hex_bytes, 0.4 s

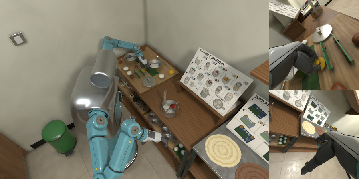R 28 895 389, 0 100 0, 100 0 -5, 96, tips 15 -12 123, 21 106 124, 4 106 125. L -7 1159 1275, 0 100 0, -74 -1 67, 24, tips 15 -28 124, 24 -66 125, 6 -66 125. Base. Camera 1947, -6 75 65, 100 9 0

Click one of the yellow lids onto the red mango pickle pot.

8008008008008008000008008008008008008008008008007FE80684F800800800BFF8007F4806800800800800800800800800800
